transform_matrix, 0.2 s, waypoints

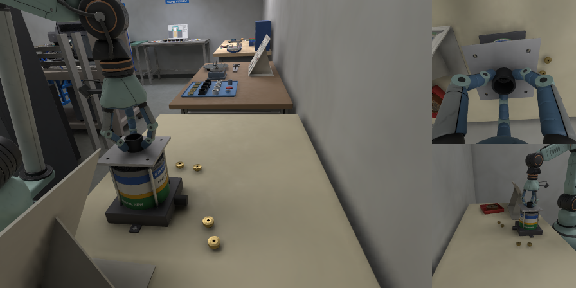R 292 55 186, 0 0 -100, 66 75 0, 33, tips 0 -25 146, 21 12 146, -21 12 146. Base. Camera 500 -430 431, -4 88 -47, 100 2 -5
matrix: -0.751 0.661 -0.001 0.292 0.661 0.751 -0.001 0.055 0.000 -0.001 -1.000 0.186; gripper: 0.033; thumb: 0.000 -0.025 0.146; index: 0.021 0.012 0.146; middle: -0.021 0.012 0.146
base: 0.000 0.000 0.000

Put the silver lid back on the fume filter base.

matrix: -0.756 0.655 0.001 0.292 0.655 0.756 -0.005 0.054 -0.003 -0.003 -1.000 0.172; gripper: 0.019; thumb: 0.000 -0.004 0.137; index: -0.005 -0.003 0.131; middle: 0.003 -0.003 0.131
